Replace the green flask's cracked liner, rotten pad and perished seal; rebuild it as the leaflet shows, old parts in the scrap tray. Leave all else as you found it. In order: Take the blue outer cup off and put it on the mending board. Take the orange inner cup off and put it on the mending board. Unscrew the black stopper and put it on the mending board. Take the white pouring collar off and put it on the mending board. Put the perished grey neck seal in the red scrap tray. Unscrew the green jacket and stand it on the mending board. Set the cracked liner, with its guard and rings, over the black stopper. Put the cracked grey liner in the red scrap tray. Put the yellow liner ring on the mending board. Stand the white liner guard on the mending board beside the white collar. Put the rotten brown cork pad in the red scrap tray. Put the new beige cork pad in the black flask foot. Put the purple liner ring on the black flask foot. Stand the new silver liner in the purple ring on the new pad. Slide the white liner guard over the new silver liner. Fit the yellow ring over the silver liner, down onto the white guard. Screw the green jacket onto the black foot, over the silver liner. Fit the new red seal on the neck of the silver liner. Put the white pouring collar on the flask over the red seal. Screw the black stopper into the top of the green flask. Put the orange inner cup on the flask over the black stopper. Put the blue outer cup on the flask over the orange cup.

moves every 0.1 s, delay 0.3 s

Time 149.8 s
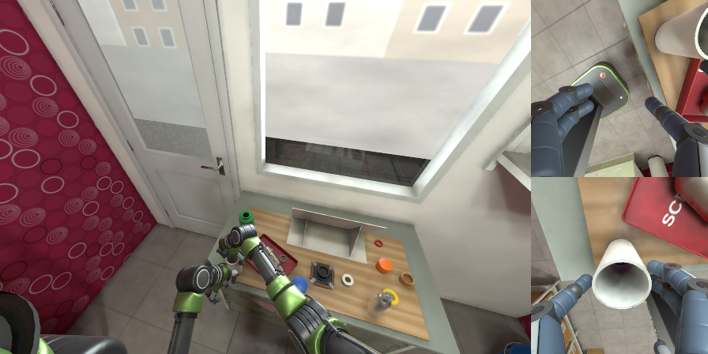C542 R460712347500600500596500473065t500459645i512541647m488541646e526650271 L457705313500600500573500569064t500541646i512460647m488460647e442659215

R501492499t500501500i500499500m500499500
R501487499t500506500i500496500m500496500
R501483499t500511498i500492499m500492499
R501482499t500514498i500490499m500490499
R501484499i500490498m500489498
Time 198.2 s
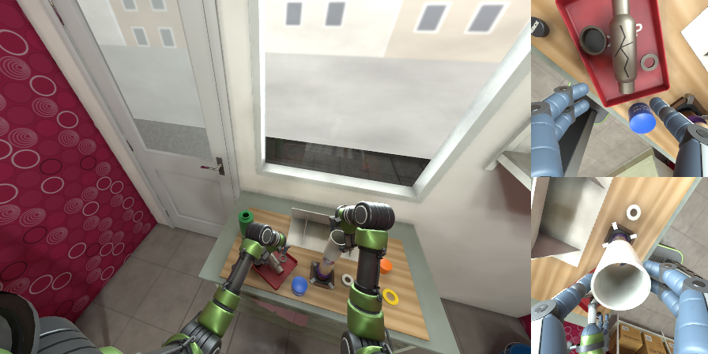C542 R565662341502600499530499404056t500463645i512536647m488537646e557659257 L507705346500600500592500539075t500547646i512455647m488455647e453660262

R499519499
R499520498
R499525498
R499531499
R500537499
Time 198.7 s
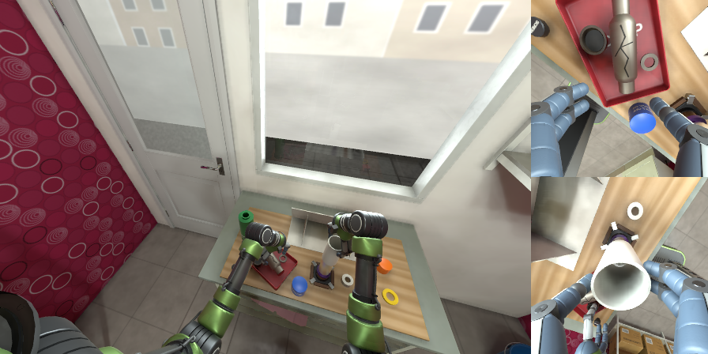C542 R565672341502600499530499404056t500463645i512536647m488537646e556660252 L507705346500600500592500539075t500547646i512455647m488455647e453660262

R500540499
R500541498
R499539499
R499533499
R499525499
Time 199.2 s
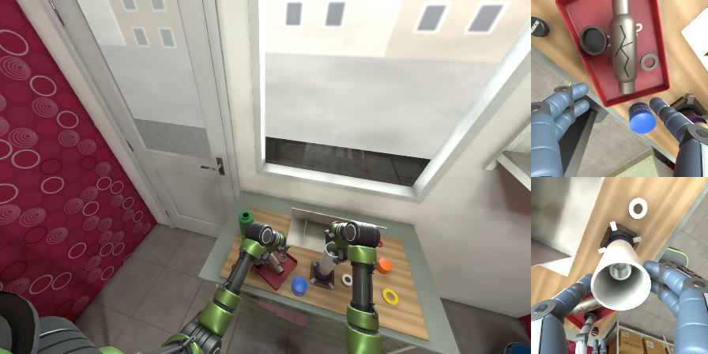C542 R565685341502600499530498404056t500463645i512536647m488537646e555662245 L507705346500600500592500539075t500547646i512455647m488455647e453660262

R500518499
R500513498
hold
hold
R499500499
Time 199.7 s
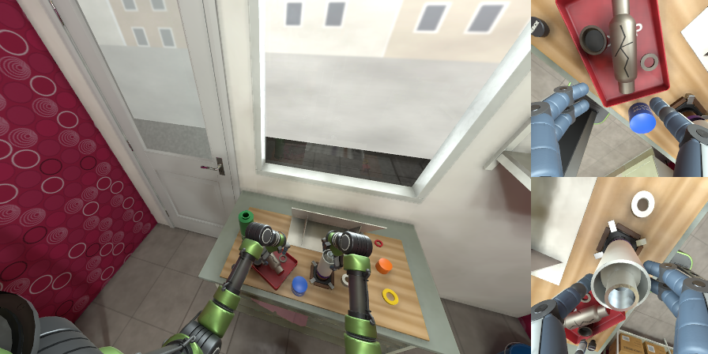C542 R565699341502600499530499404056t500463645i512536647m488537646e554662241 L507705346500600500592500539075t500547646i512455647m488455647e453660262

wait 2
Rt500507499i500494499m500494499
Rt500499500i500500501m500500501
Rt500498500i500502500m500502500
R499499499t500497500i500503500m500503500
R499495499t500497500i500504500m500504500
R500488499t500492500i500507500m500507500
R500479499
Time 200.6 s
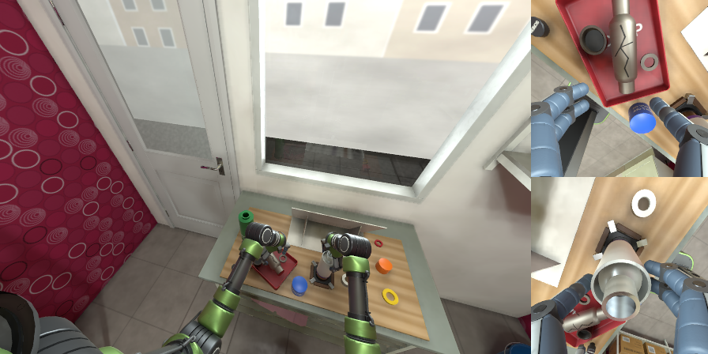C542 R565701341502600499530499404060t500461645i512538647m488539647e554662241 L507705346500600500592500539075t500547646i512455647m488455647e453660262

R500473499
R499474499
R499479499
R499487499
hold
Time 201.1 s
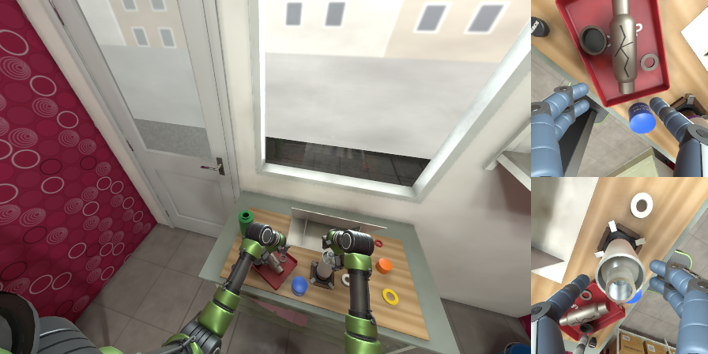C542 R565694341502600499529499404074t500454645i512545647m488545647e554662242 L507705346500600500592500539075t500547646i512455647m488455647e453660262

hold
hold
R501492499t500501500
R503485498500501500500t500505500i500497500m500497500
R508479497500503500500t500502500i500498500
R516480494500504500500t500506500i500496500m500496500
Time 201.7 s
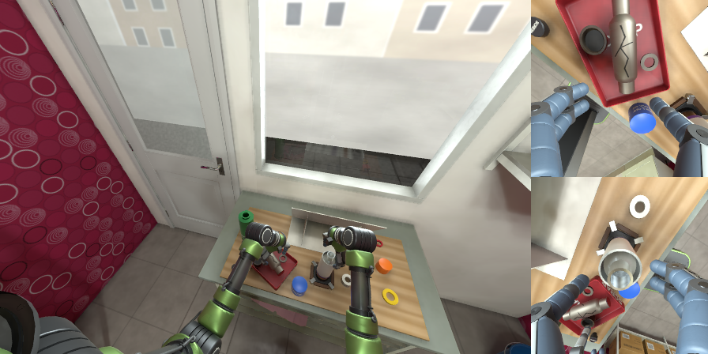C542 R565690341502600499530499404075t500453645i512545647m488546647e554662243 L507705346500600500592500539075t500547646i512455647m488455647e453660262

R528487490500506500500t500500501i500499500m500499500
R539497486500508501500t500499500
R548509482500510501500t500498500
R553520481500512500500
R554528480500513500500
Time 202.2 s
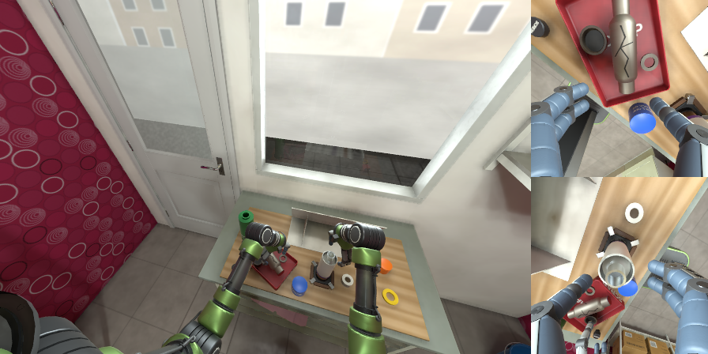C542 R570684339502600499526499403067t500458645i512542647m488542647e556662245 L507705346500600500592500539075t500547646i512455647m488455647e453660262

R554532481500514499500
R553535481500515500500
R552536481500516500500
R551538482500516500500
R550538482500516499500
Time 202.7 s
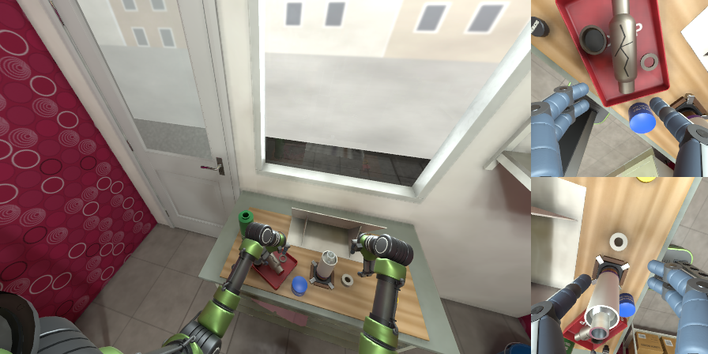C542 R592692332500600499508499400069t500456645i512542647m488543647e557662241 L507705346500600500592500539075t500547646i512455647m488455647e453660262

R549539482500516499500
R549540482500515499500
R548541483500514499500
R546542484500513499500
R540542485500511499500
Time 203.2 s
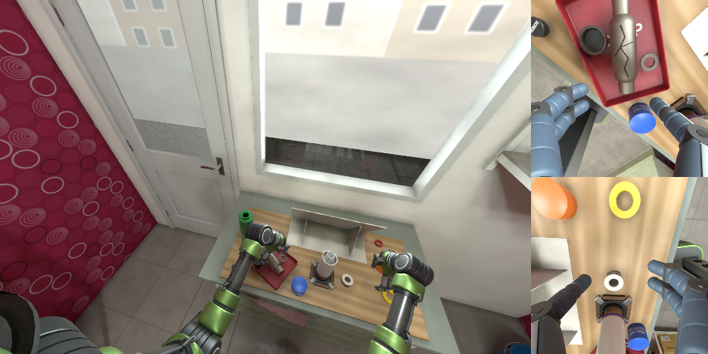C542 R614708324499600499485499401069t500456645i512542647m488543647e559662240 L507705346500600500592500539075t500547646i512455647m488455647e453660262

R534540487500509499500
R523533491501506499500
R513524495
R505513497
R501505498500501499500
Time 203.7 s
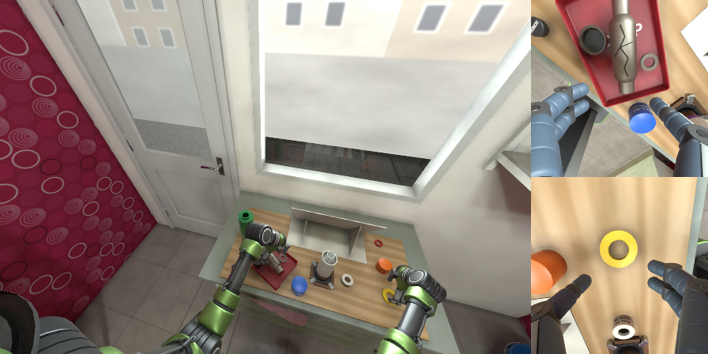C542 R633727318499600499467499406069t500456645i512542647m488543647e564661243 L507705346500600500592500539075t500547646i512455647m488455647e452660262

hold
hold
R499499499500500500500
hold
R499502500
